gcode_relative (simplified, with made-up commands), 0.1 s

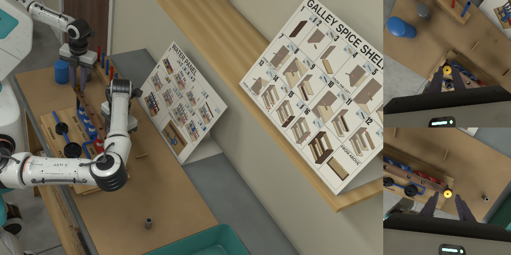R 433 -162 188, 0 -1 -100, 27 -96 1, 53. L 433 210 158, 0 0 -100, 71 -71 0, 25. Base. Camera -77 -1211 1452, 44 57 -69, 87 -48 15

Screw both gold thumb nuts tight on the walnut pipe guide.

T1 G91 G1 X0.9 Y-1.0 Z-8.1
T2 G91 G1 X0.0 Y0.0 Z0.0 A0.0 B0.0 C0.0 S0.0
